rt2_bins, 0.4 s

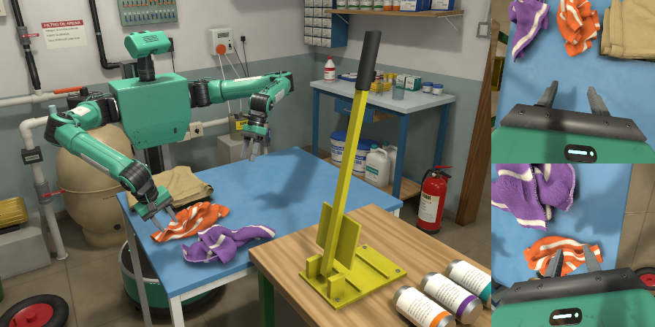R 759 -176 899, -3 37 -93, 8 -93 -37, 40. L 634 194 1000, 17 -41 -90, -98 0 -18, 60. Base. Camera 1854 -438 1586, -81 41 -41, 47 88 -5

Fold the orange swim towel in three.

0 123 131 130 80 125 128 155 128 128 128 128 128 128 117 128 128 128
